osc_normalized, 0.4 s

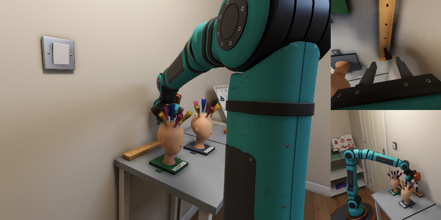R 747 -108 108, 39 -12 -91, 64 74 17, 53. Camera -80 214 368, 91 -35 -21, -35 -94 5

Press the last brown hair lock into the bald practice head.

[0.070, -0.021, -0.165, 0.000, 0.000, 0.000, 0.03]
